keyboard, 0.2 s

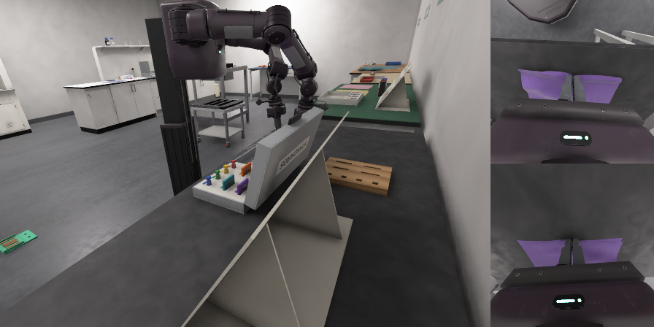R 246 364 1106, -11 99 8, -54 0 -84, 3. L 149 363 1171, 11 99 -7, 54 0 84, 3. Base. Camera 388, -2 42 91, 100 5 0

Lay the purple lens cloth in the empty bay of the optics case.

R> a2 r33 s2 e2 L> d2 r33 w1 e2 z2
